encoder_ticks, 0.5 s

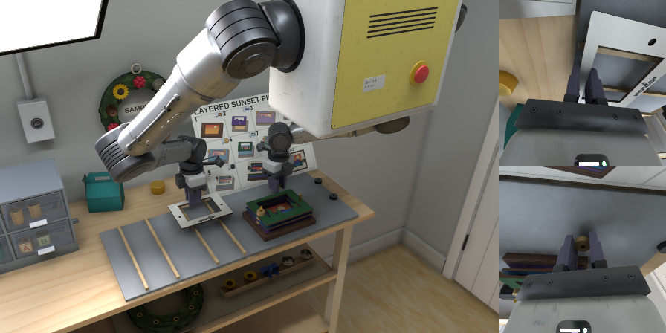R joints 26 22 -70 87 33 -78 46, 377 -84 41, 0 0 -100, 24 -97 -1, 22. L joints 35 33 -76 83 46 -69 -38, 431 186 45, 0 1 -100, -100 2 0, 13. Torso joints 724. Base. Camera -609 592 814, 74 -43 -51, -50 -87 1
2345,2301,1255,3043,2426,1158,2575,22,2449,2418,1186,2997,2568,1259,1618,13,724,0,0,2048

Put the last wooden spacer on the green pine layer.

2277,2372,1224,3333,2366,1007,2724,0,2430,2471,1183,3232,2525,1141,1758,0,724,0,0,2048
